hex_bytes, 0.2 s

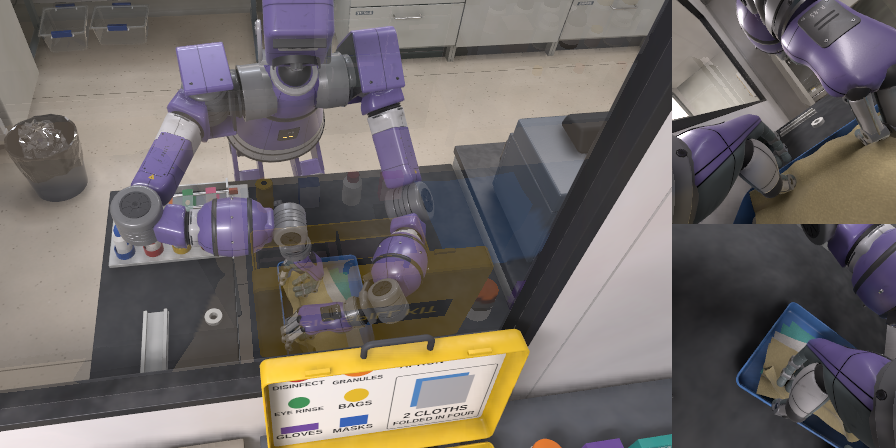R -51 1123 769, -47 88 -7, 87 47 14, 18, tips 15 30 124, 21 63 125, 4 63 125, -13 64 122. L -31 1125 632, -46 88 -8, 87 47 14, 18, tips 15 -30 124, 21 -63 125, 4 -64 125, -13 -63 122. Base. Camera 1169, 4 76 64, 100 -5 0

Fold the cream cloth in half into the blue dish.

7F67CA7B6800800800CF28008008008008008008008008008008008008037C97B8800800800CF7800800800800800800800800800800800800800800800
